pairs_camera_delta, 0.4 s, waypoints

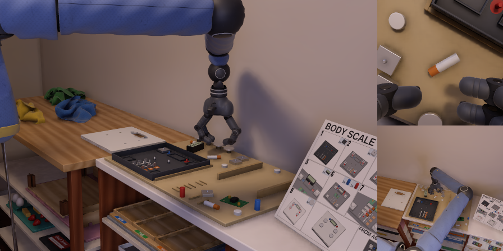R 106 64 1787, 0 95 30, -88 -14 45, 38, tips 0 -31 159, 15 30 160, -15 30 160. Base. Camera 588, 2 -97 -26

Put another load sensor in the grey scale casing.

position x=+84 y=+11 z=-17 rotation rx=-1.3 ry=+25.5 rz=+9.8 grip=+1 thumb thumb_x=+0 thumb_y=+0 thumb_z=+0 index index_x=+0 index_y=+0 index_z=+0 middle middle_x=+0 middle_y=+0 middle_z=+0 | base forward=+0 left=+0 turn_left=+0.0
